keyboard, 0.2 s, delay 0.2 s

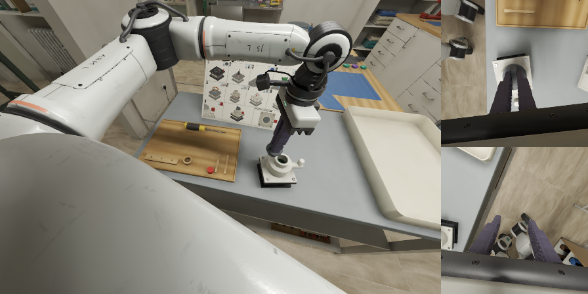R 415 261 -15, 0 100 -1, 9 -1 -100, 56. L 166 351 274, -1 100 0, 0 0 100, 11. Base. Head 32 52. Camera 527, 0 79 61, 100 0 0

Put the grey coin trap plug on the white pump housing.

L> d6 f1 s2 x11
